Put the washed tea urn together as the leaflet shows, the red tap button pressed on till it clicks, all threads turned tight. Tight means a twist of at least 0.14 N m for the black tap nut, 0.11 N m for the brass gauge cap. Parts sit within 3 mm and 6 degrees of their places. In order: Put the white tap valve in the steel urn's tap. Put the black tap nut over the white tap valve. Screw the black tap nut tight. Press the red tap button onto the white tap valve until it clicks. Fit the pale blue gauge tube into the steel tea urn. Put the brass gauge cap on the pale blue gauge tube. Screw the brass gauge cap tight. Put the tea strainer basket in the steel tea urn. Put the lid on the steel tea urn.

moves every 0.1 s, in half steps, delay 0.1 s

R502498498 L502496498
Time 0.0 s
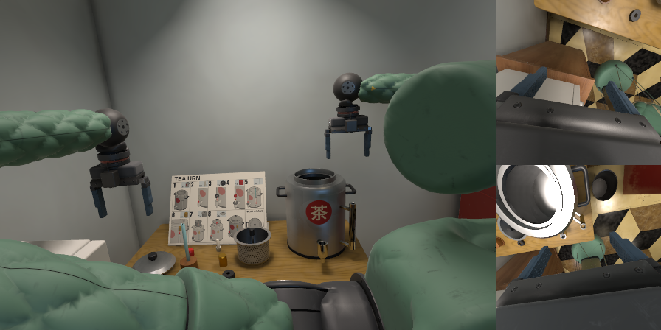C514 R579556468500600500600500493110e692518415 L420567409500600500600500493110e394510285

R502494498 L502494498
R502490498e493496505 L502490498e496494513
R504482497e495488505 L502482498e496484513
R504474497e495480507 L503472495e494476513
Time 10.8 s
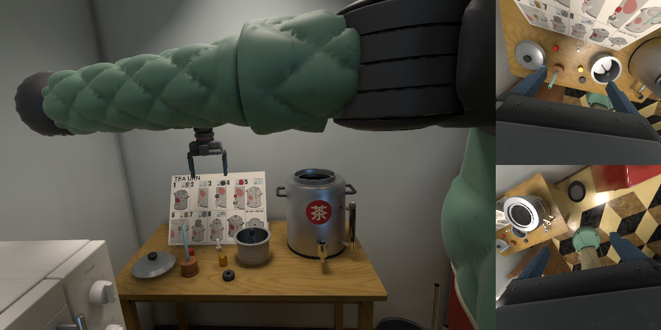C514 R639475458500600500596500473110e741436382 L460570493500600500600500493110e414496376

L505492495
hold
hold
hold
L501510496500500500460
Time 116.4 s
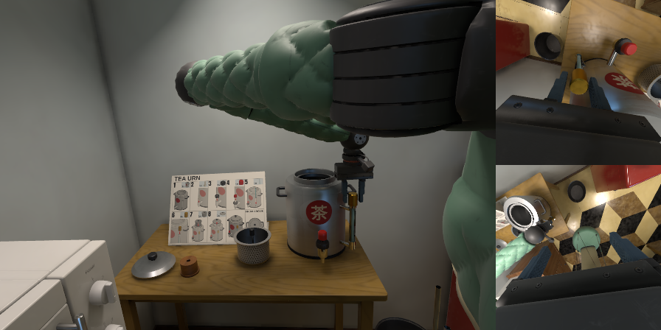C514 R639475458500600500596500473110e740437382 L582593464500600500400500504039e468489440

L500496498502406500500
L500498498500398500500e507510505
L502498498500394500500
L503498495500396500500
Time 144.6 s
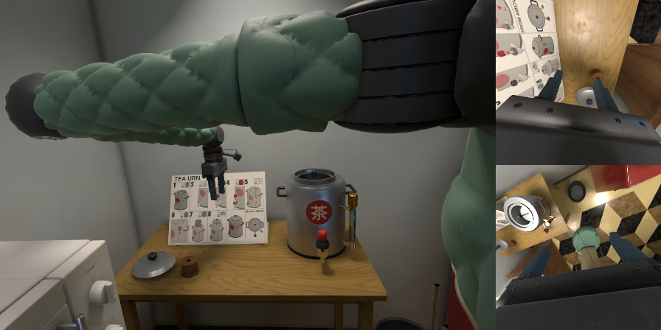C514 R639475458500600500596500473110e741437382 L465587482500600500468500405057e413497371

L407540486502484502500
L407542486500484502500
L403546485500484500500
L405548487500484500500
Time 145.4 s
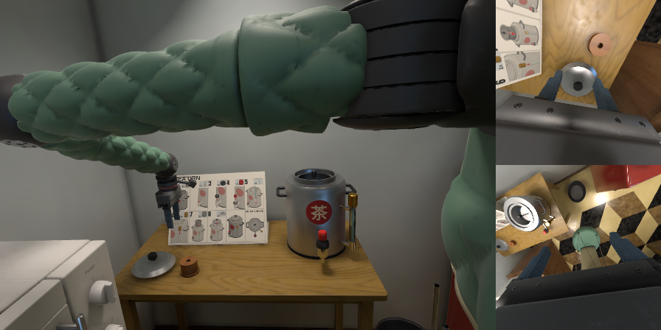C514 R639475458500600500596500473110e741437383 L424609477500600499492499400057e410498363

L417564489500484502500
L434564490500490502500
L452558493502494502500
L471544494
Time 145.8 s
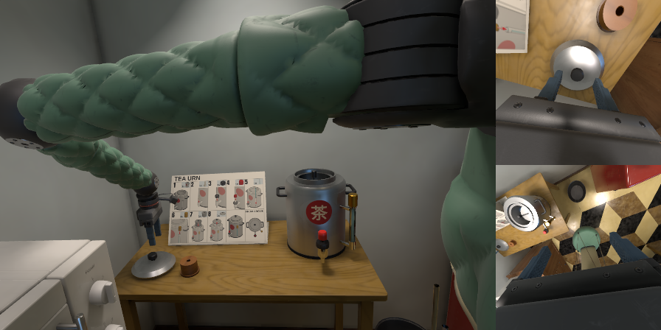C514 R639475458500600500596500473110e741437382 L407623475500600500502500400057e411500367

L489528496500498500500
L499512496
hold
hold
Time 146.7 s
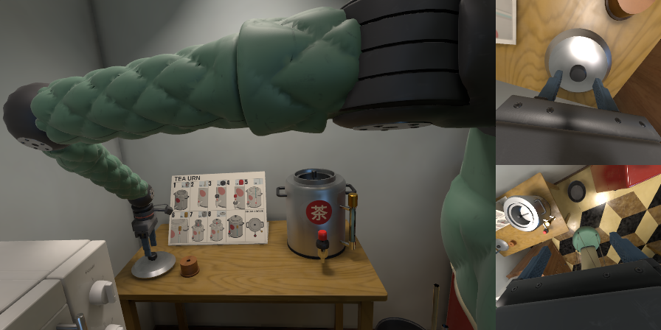C514 R639475458500600500596500473110e741437382 L402631474500600500504500400057e413501371

L502522498
L502528500e517510544
L502522498e517508542
L500510500
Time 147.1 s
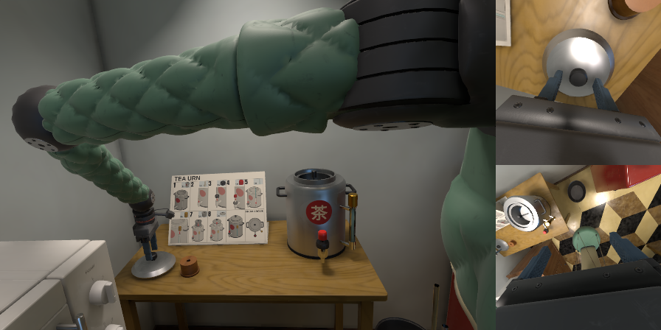C514 R639475458500600500596500473110e741437382 L402636474500600500504500400057e414502374

L501504496
hold
hold
hold
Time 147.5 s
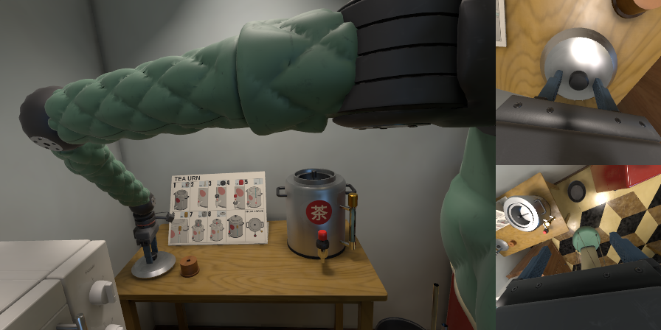C514 R639475458500600500596500473110e741437382 L402639474500600500504500400057e415502376

L502496498500500500460
L502496498500500500460
L502496498500500500460
L502494498500500502467
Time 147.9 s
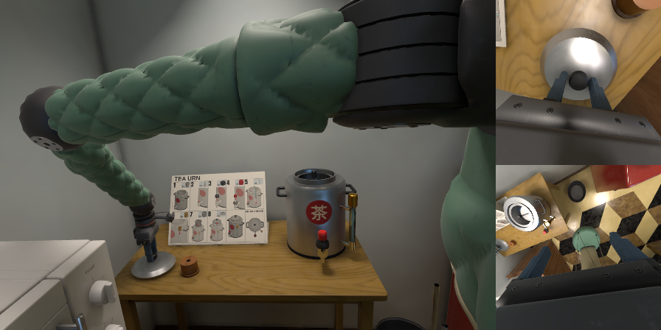C514 R639475458500600500596500473110e741437382 L402639474500600500504500400033e415502376

hold
hold
hold
hold
hold
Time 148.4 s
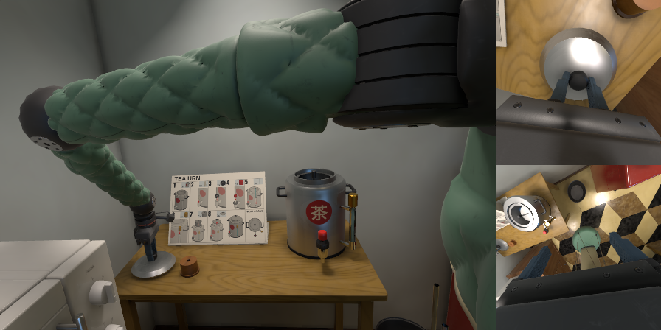C514 R639475458500600500596500473110e741437382 L402638475500600500504500400033e415502376

L501494496
hold
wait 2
L502478498
L504460497
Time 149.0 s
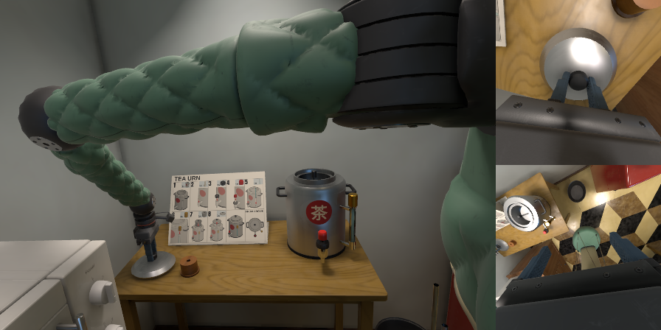C514 R639475458500600500596500473110e741437382 L402638474500600500504500400033e414502376

L512432498
L524410500
L543402501
L555404504
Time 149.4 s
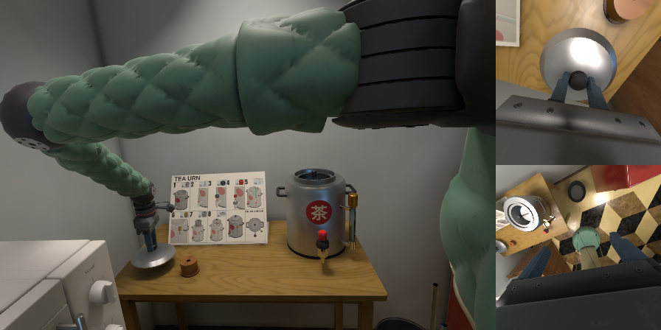C514 R639475458500600500596500473110e741437382 L405626475499600500504500400033e412500368

L568408506
L574418507500500498500
L582422507
L586426509
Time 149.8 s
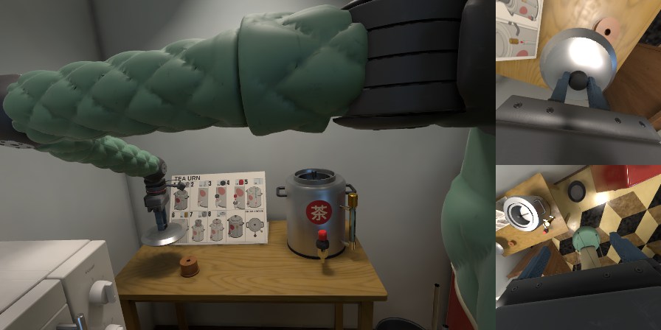C514 R640475458500600500596500473110e741437382 L418608476499600500504500400033e409498361

L588430507
L590434506
L594436508
L597440509
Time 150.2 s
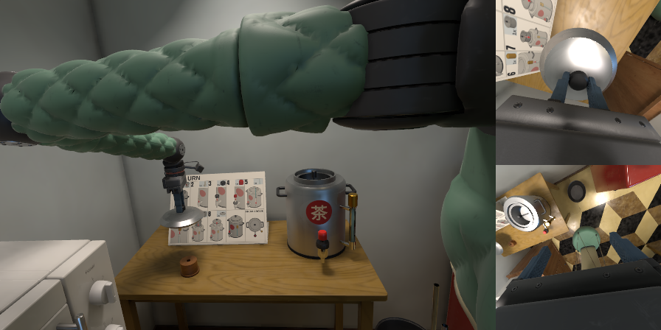C514 R639475458500600499596500473110e741437383 L436593478500600500504500400033e409497360

L599442509
L597446509
L601448509
L601450509
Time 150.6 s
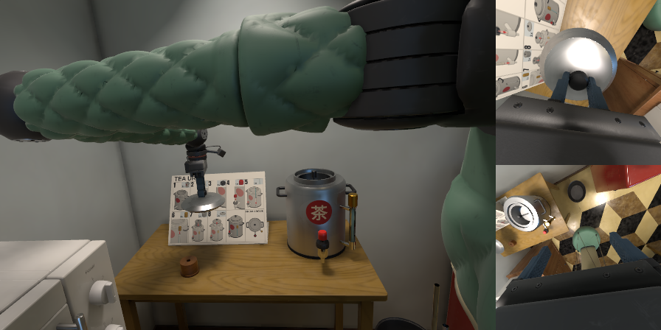C514 R639475458500600500596500473110e741437383 L457582481500600500504500400033e411497366

L601450509
Re490504512 L601452509e527492567
L601456509
L611452511
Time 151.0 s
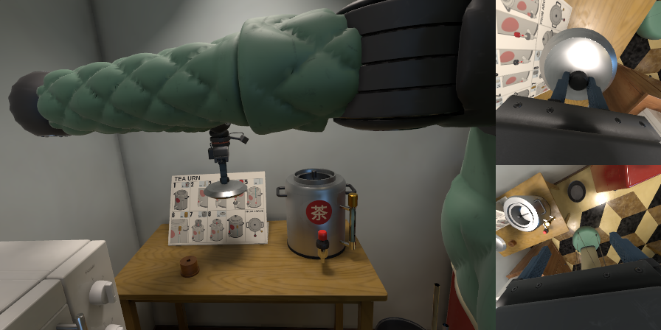C514 R639475458500600500596500473110e741436382 L477573483500600500504500400033e414496375

L611456511
L601462509
L605462510e545482578
L604464508
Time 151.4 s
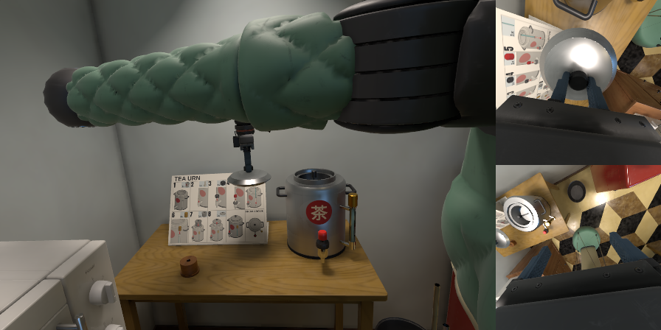C514 R639475458500600500596500473110e741436382 L500564486500600500504500400033e420494388

L607464510
L606470508
L611472509e562482584
L609474509
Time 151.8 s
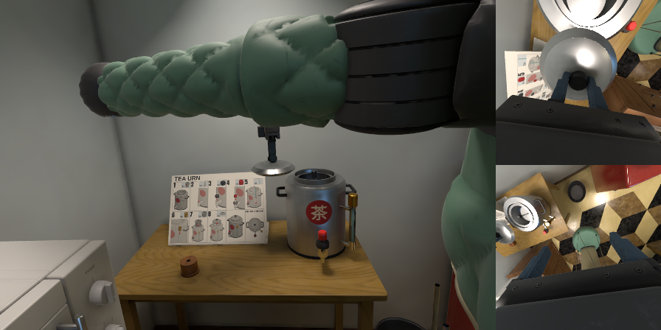C514 R639475458500600500596500473110e740436382 L522558489500600500504500400033e429490403

L611478511
L607486510
L599500509
L582512505e562498561
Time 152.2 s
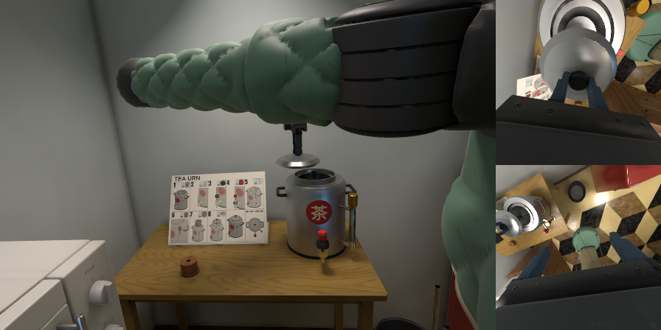C514 R639475458500600500596500473110e740437382 L545555492500600500504500400033e442487419

L553518502e547498543
L524516498e526504524
L506510497
L502496498
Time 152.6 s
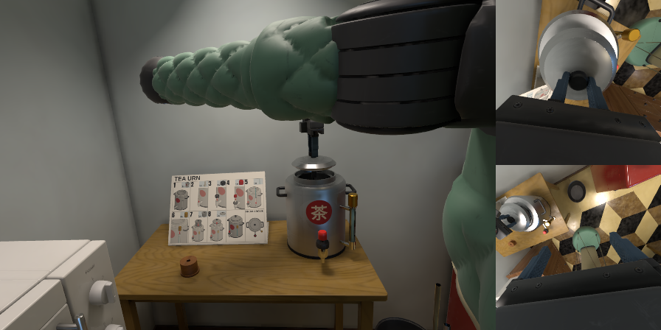C514 R640476458500600499596500473110e740436383 L557559493500600500504500400033e450487426

hold
hold
hold
hold
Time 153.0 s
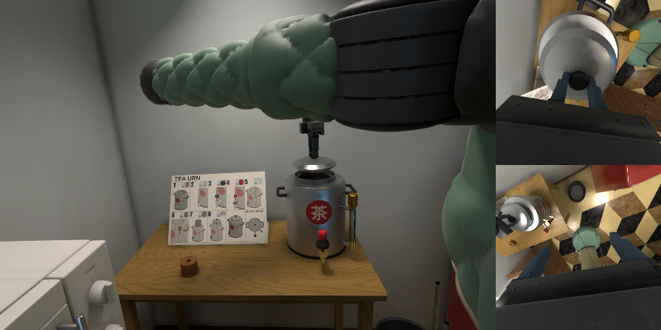C514 R639475458500600500596500473110e740436382 L557559493500600500504500400033e450487427

L502496498
hold
hold
hold
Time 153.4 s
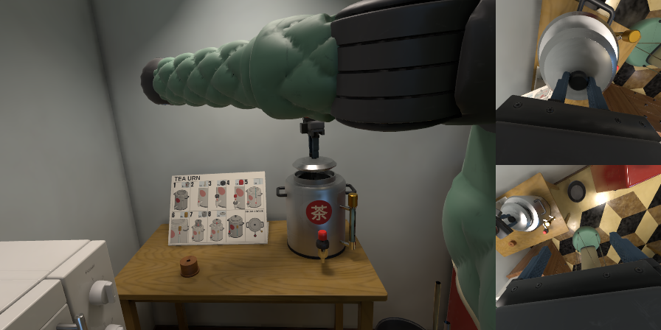C514 R639475458500600500596500473110e740436383 L557559493500600500504500400033e450487427

L502496498
hold
L502504498
L501514496
L501522496
